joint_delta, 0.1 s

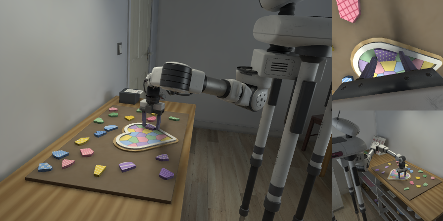R joints -43 105 100 119 82 74 28, 653 -110 862, 1 0 -100, -98 20 -1, 63. Torso joints 609. Base. Camera 440 975 1332, 12 -94 -33, -99 -16 7

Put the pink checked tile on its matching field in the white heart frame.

R497504494502494503501500 B500500500
